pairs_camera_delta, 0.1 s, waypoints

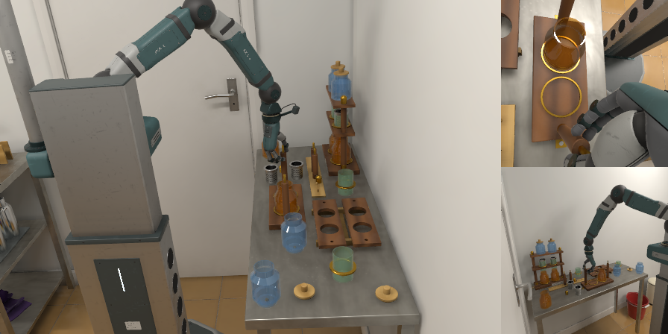R 117 -46 1664, 49 51 71, -53 82 -23, 23, tips 14 28 124, 24 63 125, 6 69 125. Base. Camera 847, -9 -90 -43

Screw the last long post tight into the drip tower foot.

position x=+0 y=+0 z=+2 rotation rx=+0.7 ry=+5.4 rz=+1.9 grip=-14 thumb thumb_x=+1 thumb_y=+14 thumb_z=-3 index index_x=-1 index_y=-6 index_z=-2 middle middle_x=+0 middle_y=-10 middle_z=-4
